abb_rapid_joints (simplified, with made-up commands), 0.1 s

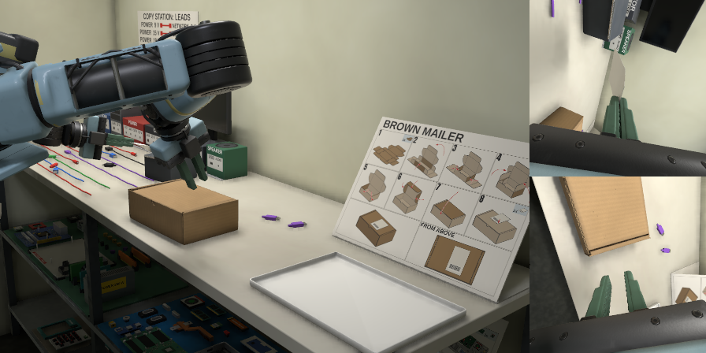R joints 127 40 -114 122 -112 66 -1, 487 -151 157, 45 7 -89, 89 -3 45, 21. L joints 72 66 -76 121 -12 -40 3, 570 263 158, 94 -23 -23, 25 3 97, 0. Torso joints 467. Base. Camera -239 -1134 495, 66 70 -26, 73 -68 1
T_ROB_R: MoveAbsJ [126.8,40.4,-113.7,122.2,-112.1,65.7,-0.9], v10, fine, tool0;
T_ROB_R: g_MoveTo 21.0;
T_ROB_L: MoveAbsJ [72.4,65.7,-75.9,120.8,-12.0,-40.4,2.9], v10, fine, tool0;
T_ROB_L: g_MoveTo 0.2;
Set_torso [467.1];
Set_base [0.0,0.0,0.0];

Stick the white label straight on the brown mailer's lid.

T_ROB_R: MoveAbsJ [125.3,39.1,-111.6,113.5,-101.8,62.1,-10.9], v400, fine, tool0;
T_ROB_R: g_MoveTo 19.5;
T_ROB_L: MoveAbsJ [73.5,59.0,-78.4,124.0,-12.1,-48.8,0.5], v400, fine, tool0;
T_ROB_L: g_MoveTo 0.0;
Set_base [0.2,0.1,0.0];
